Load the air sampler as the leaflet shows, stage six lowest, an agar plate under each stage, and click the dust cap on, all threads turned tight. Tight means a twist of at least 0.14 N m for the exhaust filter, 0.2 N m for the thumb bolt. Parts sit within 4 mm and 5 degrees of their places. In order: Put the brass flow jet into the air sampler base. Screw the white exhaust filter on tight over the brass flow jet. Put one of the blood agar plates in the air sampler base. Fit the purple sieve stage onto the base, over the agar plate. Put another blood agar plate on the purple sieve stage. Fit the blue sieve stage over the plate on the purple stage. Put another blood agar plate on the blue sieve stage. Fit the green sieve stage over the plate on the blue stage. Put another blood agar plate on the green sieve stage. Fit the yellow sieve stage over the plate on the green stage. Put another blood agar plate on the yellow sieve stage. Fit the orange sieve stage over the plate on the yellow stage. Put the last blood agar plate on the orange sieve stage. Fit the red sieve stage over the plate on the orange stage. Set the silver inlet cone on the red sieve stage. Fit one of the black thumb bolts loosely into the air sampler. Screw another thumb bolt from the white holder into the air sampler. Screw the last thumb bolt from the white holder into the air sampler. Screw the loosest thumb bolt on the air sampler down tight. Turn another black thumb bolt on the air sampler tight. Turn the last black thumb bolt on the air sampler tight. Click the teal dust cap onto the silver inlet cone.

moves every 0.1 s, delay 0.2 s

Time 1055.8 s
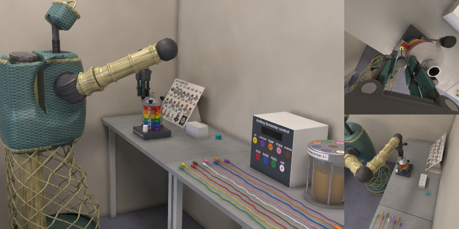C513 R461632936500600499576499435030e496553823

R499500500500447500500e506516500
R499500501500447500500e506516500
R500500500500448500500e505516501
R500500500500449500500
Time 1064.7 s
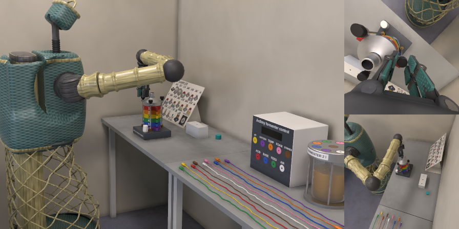C513 R461633936500600499427500568023e505580824

R500500500500516500500
R500500500500537500500e498491499
R500500500500548500500e498491498
R500500500500551500500e497489499
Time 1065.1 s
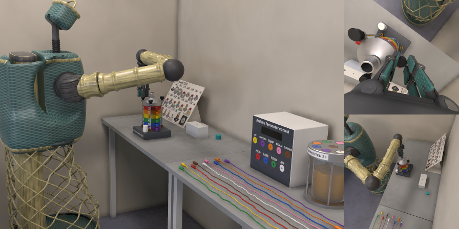C513 R461633936500600499440500580023e505579824

R500500500500551500500e497488498
R500500500500551500500e497488498
R500500500499551500500e497487499
R500500500499551500500e496485500
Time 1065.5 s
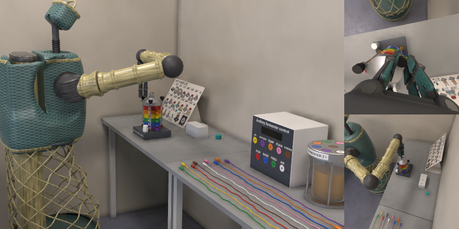C513 R461633936500600500512500599023e503575823

R500500500499551500500e496486500
R500500500500551500500e496487499
R500500500500551500500e496487499
R500500500499551500500
